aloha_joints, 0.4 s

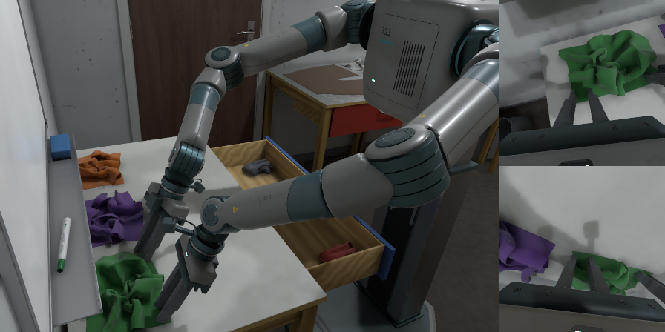R joints 74 13 -106 66 -127 47 -118, 801 -38 798, 49 10 -86, -20 98 0, 28. L joints 79 22 -115 71 57 -41 65, 801 149 798, 49 -7 -87, -14 -99 0, 28. Torso joints 777. Base. Camera 911 714 1469, -40 -77 -49, -90 44 5
[1.372, 0.387, -2.007, 1.248, 0.990, -0.714, 1.132, 0.22, 1.287, 0.222, -1.852, 1.148, -2.209, 0.824, -2.063, 0.22, 0.777, 0.000, 0.000, 0.000]

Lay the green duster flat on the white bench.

[1.368, 0.385, -2.008, 1.240, 0.992, -0.710, 1.128, 0.11, 1.285, 0.218, -1.851, 1.133, -2.190, 0.820, -2.081, 0.17, 0.777, 0.000, 0.000, 0.000]
